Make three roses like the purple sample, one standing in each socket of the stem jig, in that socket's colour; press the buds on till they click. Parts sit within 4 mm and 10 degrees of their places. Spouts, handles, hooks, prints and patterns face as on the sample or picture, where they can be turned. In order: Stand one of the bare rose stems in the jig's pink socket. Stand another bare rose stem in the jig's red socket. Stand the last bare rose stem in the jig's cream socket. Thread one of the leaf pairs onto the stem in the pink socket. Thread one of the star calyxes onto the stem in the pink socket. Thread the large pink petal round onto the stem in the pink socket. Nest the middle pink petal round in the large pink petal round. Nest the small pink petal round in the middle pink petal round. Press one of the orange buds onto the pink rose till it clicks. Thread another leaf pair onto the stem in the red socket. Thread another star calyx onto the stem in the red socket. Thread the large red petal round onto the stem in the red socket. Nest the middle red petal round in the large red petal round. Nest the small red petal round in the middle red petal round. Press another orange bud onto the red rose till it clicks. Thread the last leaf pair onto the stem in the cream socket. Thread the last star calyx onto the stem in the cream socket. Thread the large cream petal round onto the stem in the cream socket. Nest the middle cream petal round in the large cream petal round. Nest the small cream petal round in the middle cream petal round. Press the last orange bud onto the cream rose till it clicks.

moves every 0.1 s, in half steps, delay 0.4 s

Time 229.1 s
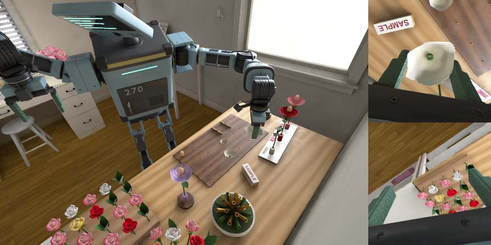C539 R367589384499600500593501537110e308542433 L571642406500600500519500598060e569595482

L574466516e501476497
L576474515
L574484516
L562502512501500497500
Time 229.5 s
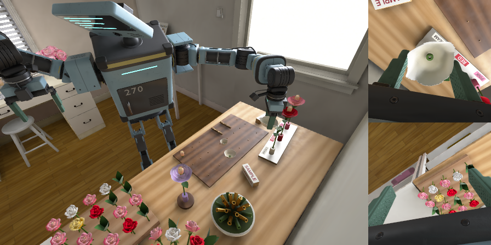C539 R367589384499600500593501537110e308542433 L587633410500600500519500598060e569591483

L543520508
L523528505
L510526503
L503516501
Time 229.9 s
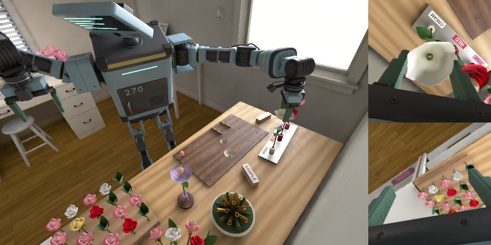C539 R367589384499600500593501537110e308542433 L601631413500600500519500598060e569588481

hold
hold
L491502499
L482504498
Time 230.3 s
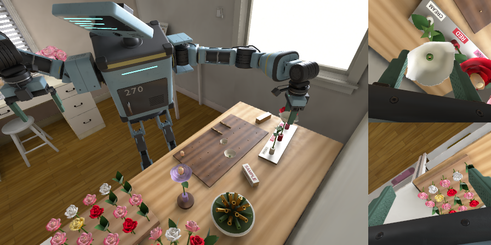C539 R367589384499600500593501537110e308542433 L603636413501600500519499598060e569590481

L476504498
L474506499
L481510500
L489512500
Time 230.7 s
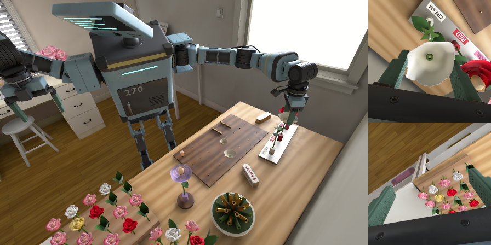C539 R367589384499600500593501537110e308542433 L602636413501600500519499598060e569591482

L496512499
L500510500
L500510500
L500510500
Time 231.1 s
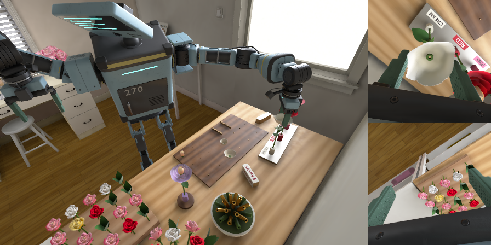C539 R367589384499600500593501537110e308542433 L597638413501600500519499598060e569592484

L500510500
L500512500
L500514500
L500516500
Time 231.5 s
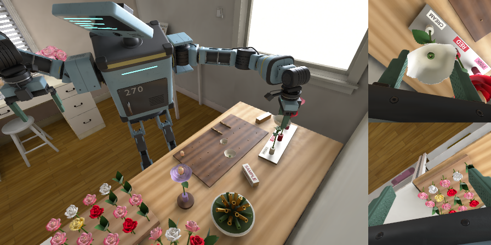C539 R367589384499600500593501537110e308542433 L597640413501600500519499598060e569593484

L500516500
L500514500
hold
hold
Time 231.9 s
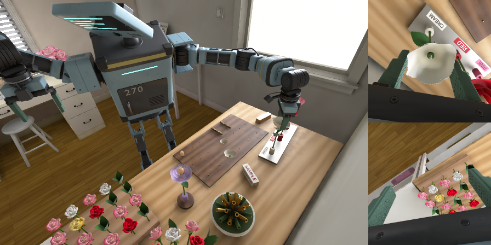C539 R367589384499600500593501537110e308542433 L597643413501600500519499598060e569594484

hold
L500500500498500501532
hold
hold
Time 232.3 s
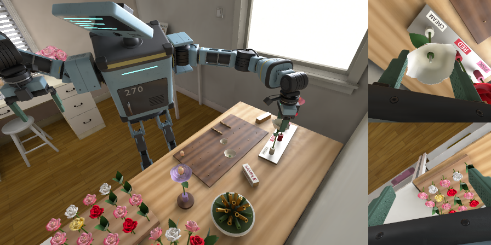C539 R367589384499600500593501537110e308542433 L597645413501600500519499598060e569595484

hold
hold
hold
hold
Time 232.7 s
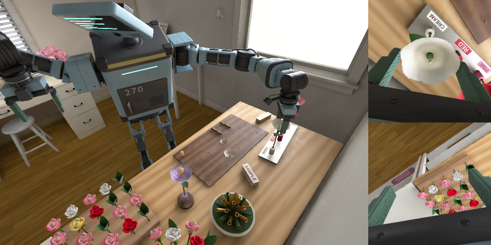C539 R367589384499600500593501537110e308542433 L597645413501600500519500598092e569595485

hold
hold
hold
hold
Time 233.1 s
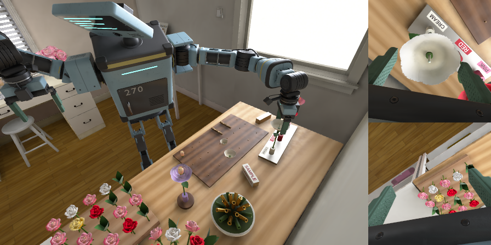C539 R367589384499600500593501537110e308542433 L597645413501600500519500598092e569595485

hold
hold
hold
hold
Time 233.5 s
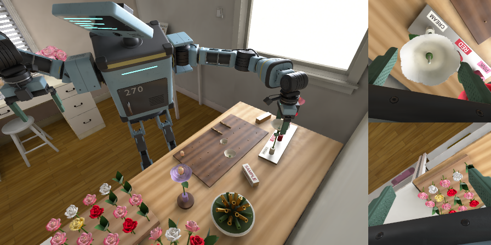C539 R367589384499600500593501537110e308542433 L597645413501600500519500598092e569595485

hold
hold
hold
L500482500
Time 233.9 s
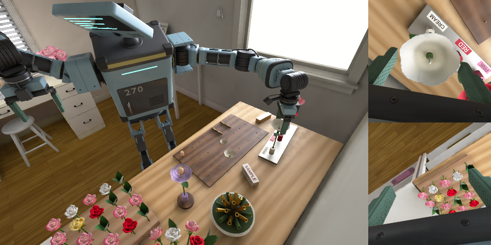C539 R367589384499600500593501537110e308542433 L597645413501600500519500598092e569595484

L496464499e501480497
L474458499
L447464500
L421486499
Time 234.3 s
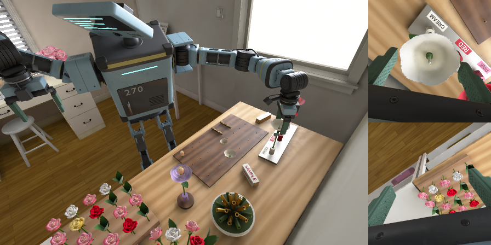C539 R367589384499600500593501537110e308542433 L597644413501600500519500598092e569594484

L406508498502500499477
L403530496
L405540496501500502500e501510502
L412548498e500514500
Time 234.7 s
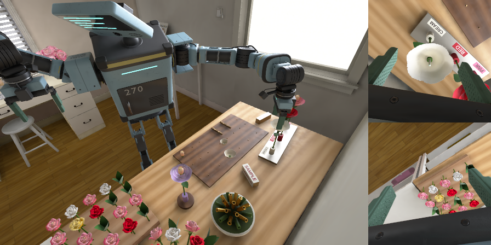C539 R367589384499600501593501537110e308542433 L584637412501600500519500598092e570592487

L415556499
L421564499
L425570497
L435578498
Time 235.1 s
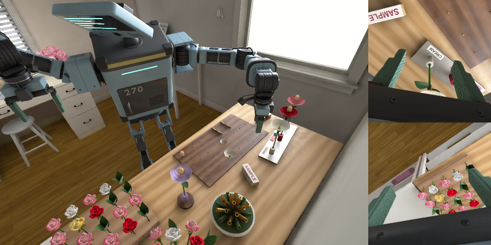C539 R367589384499600501593501537110e308542433 L564646412501600500519500598069e570595488

L446586498
L460588500
L474582499e490528489
L487566500
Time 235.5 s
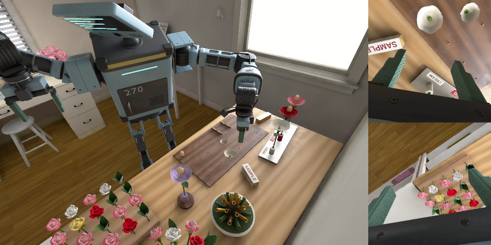C539 R367589384499600500593501537110e308542433 L550660411501600500519500598069e569602485

L496544499
L500524500
hold
L500500500
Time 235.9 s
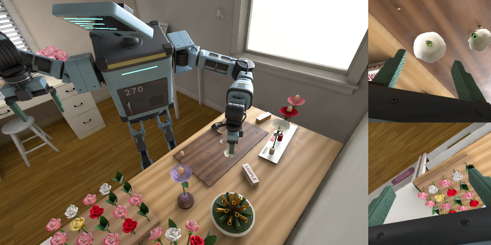C539 R367589384499600500593501537110e308542433 L544677411501600500519500598069e566608482

hold
L500502500
L500512500
L500522500
L500528500
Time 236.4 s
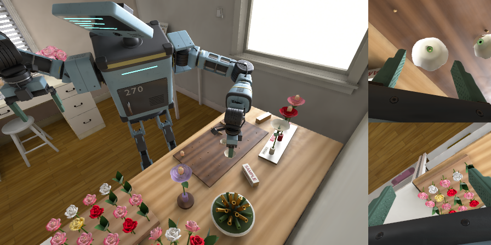C539 R367589384499600500593501537110e308542433 L544681411501600500520500598069e566610482

L500526500
L500514500
L500504500
hold
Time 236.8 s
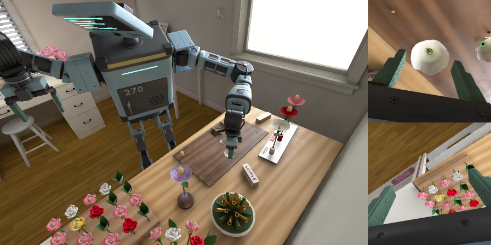C539 R367589384499600500593501537110e308542433 L544685411501600500519500598069e565611482

L500500500500500500497
L500500500500500500496
hold
L500500500500500500497
hold
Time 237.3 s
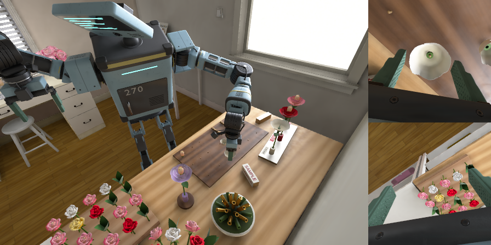C539 R367589384499600500593501537110e308542433 L544687411501600500519500598065e565612482

L500500500500500500497
hold
L500500500500500500497
hold
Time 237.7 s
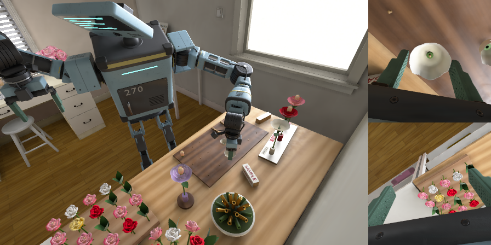C539 R367589384499600500593501537110e308542433 L544687411501600500519500598059e565612482

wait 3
L500482500
L500462500
L504438499
L509420501e512462509
L518408502e515456512
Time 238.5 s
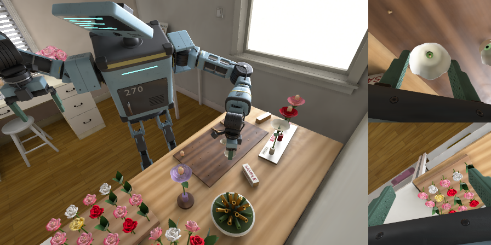C539 R367589384499600500593501537110e308542433 L544686411501600500520500598057e565612482

L528404501
L539408501
L547408500
L556418503
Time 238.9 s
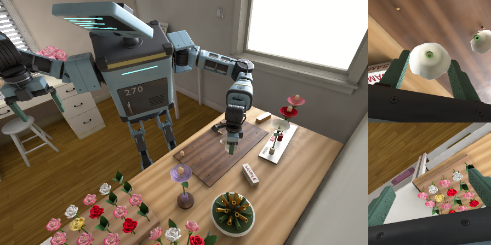C539 R367589384499600500593501537110e308542433 L546669411501600499519500598057e568604484

L565422502
L573430502
L577436502
L582446503e501472502
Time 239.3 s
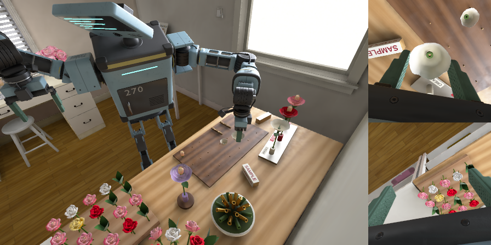C539 R367589384499600500593501537110e308542433 L554651411501600500519500598057e570597487

L588450502
L594462502
L596476502
L592492501
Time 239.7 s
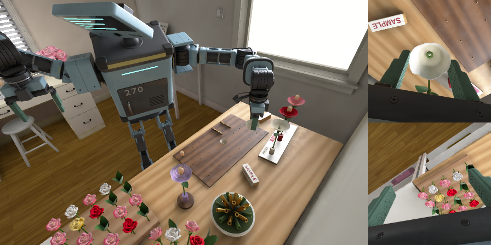C539 R367589384499600500593501537110e308542433 L570636412500600500519500598057e570592488

L582510503
L553526500
L523532500
L506522500499500498500
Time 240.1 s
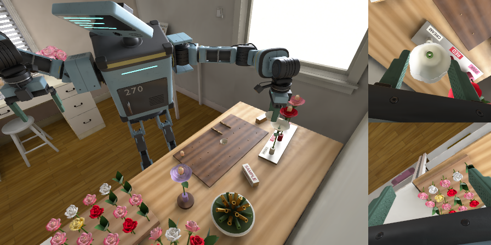C539 R367589384499600501593501537110e308542433 L590629413500600500519500598057e570589484

L502508499
hold
hold
hold
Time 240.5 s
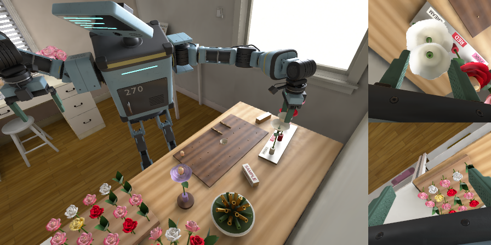C539 R367589384499600500593501537110e308542433 L600634413500600500519500598057e569590483

hold
L496502499
L491504499
L491504499
L491504499
L491506499
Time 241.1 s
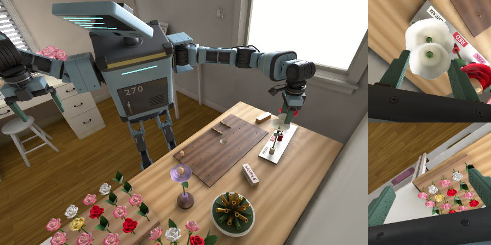C539 R367589384499600500593501537110e308542433 L600634413501600500519500598057e569590483

L491506499
L496508499
L498510501
L500510500
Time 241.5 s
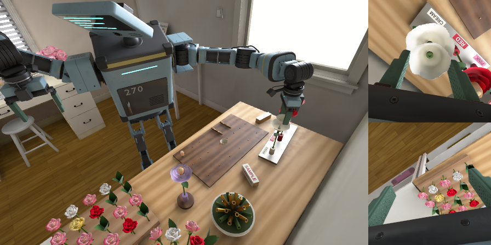C539 R367589384499600500593501537110e308542433 L598636413501600500519500598057e569591483

L500510500
L500510500
L500510500
L500510500
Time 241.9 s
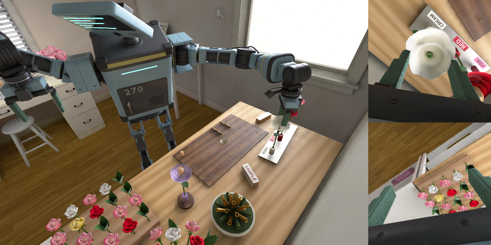C539 R367589384499600500593501537110e308542433 L597637413501600500519500598057e569592484

L501510502
L501510502e501496504
L500510500
hold
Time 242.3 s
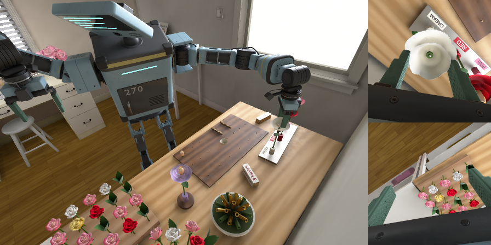C539 R367589384499600500593501537110e308542433 L597640413501600500519500598057e569593484

hold
L500500500
hold
L500500500500500500509
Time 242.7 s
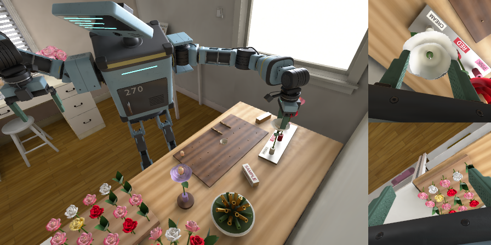C539 R367589384499600500593501537110e308542433 L597642413501600500519500598057e569593484

hold
hold
hold
hold
hold
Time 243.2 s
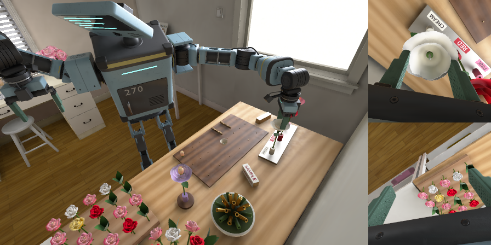C539 R367589384499600500593501537110e308542433 L597642413501600500519500598066e569593484

L500480500
L492464503
L464466513500504500500
L435482525500508500500
L418506532500508500500
L411530532500506500482
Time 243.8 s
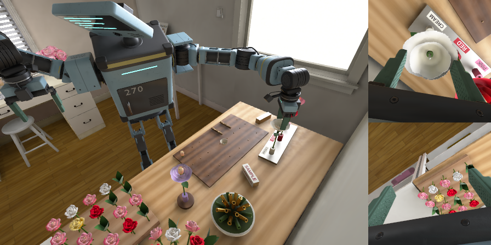C539 R367589384499600501593501537110e308542433 L597639413501600500519500598066e570591484

L411544532501506502500
L413552531501506502500
L415558530501506502500
L417560530501506502500e501510521
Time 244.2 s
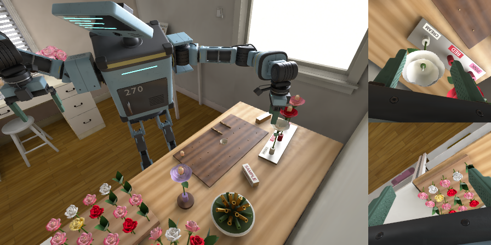C539 R367589385499600500593501537110e308542433 L583637418501600500524500597066e572593495

L421562528500506500500
L423566528500506500500
L428572526501506502500
L434576524501506502500
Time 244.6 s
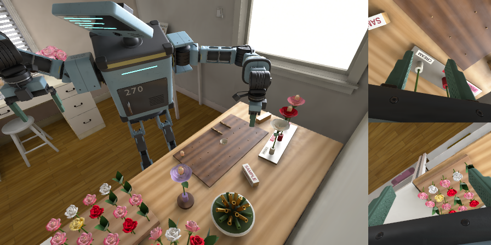C539 R367589384499600500593501537110e308542433 L562650425501600500529500596048e572596501

L444578520500506500500
L455576516500506500500
L474562509
L489544504
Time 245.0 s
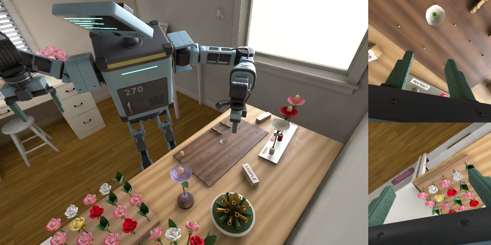C539 R367589384499600500593501537110e308542433 L548664430501600500533500594048e572601502

L498524501e500502494
L500508500
hold
hold
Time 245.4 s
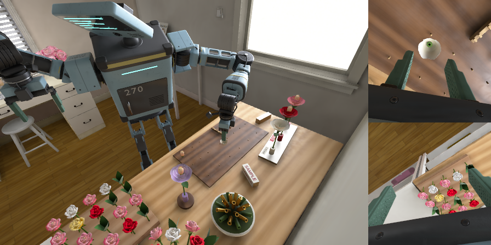C539 R367589384499600500593501537110e308542433 L540678433501600500536500593048e570606500

L502510499
L502522499
L500526500
L500524500
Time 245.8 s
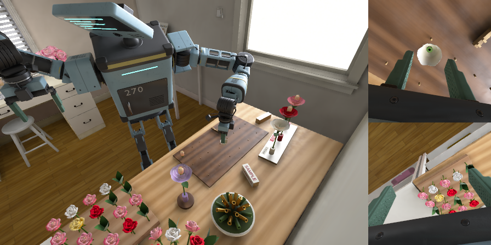C539 R367589384499600500593501537110e308542433 L539680433501600500536500593048e571606500

L500514500
hold
hold
L500500500500500500497
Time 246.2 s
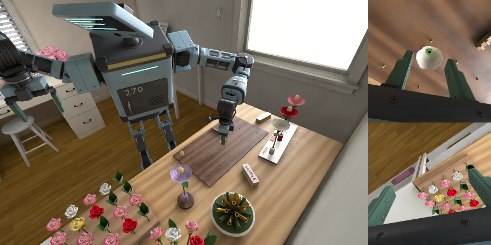C539 R367589384499600500593501537110e308542433 L540685433501600500536500593048e570608499

L500500500500500500496
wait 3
L500500500500500500497
hold
L500500500500500500497
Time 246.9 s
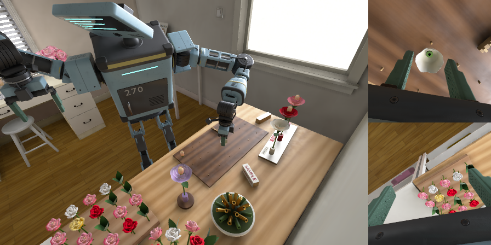C539 R367589384499600500593501537110e308542433 L540686433501600500536500593045e570608499

hold
L500500500500500500497
hold
L500500500500500500497
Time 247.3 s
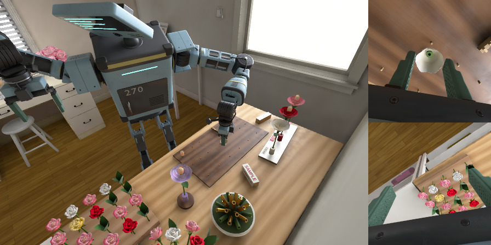C539 R367589384499600500593501537110e308542433 L540686433501600500536500593039e570608499

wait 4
L500482500
L502460499
L508434497
L515418495
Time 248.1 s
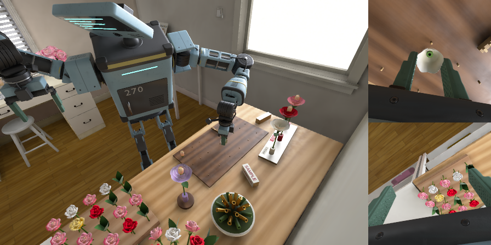C539 R367589384499600500593501537110e308542433 L540686433501600500536500593036e570608499

L526408491
L538408487
L549412482
L558416479e503468503
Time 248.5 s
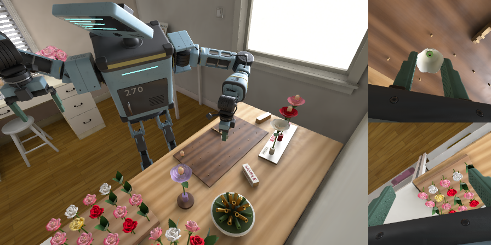C539 R367589384499600500593501537110e308542433 L541673432501600499536500593036e571603501

L567422478e502468495
L570426475
L573434474
L579436472
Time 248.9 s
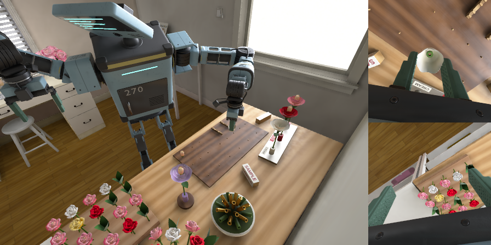C539 R367589384499600500593501537110e308542433 L553651428501600499536500593036e572597503

L581444471
L585448470
L589458468
L592466467
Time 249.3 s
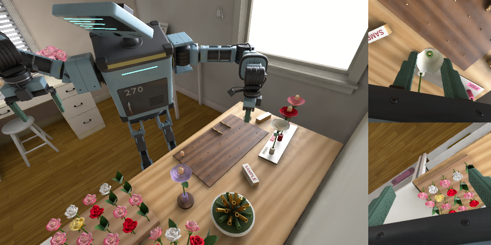C539 R367589384499600500593501537110e308542433 L568638423500600500536500593036e572592499

L590486468
L579508472
L553526481
L524534491
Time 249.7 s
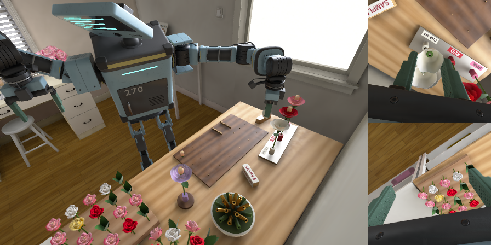C539 R367589384499600500593501537110e308542433 L587628417500600500536500593036e571589490

L508526497
hold
hold
hold
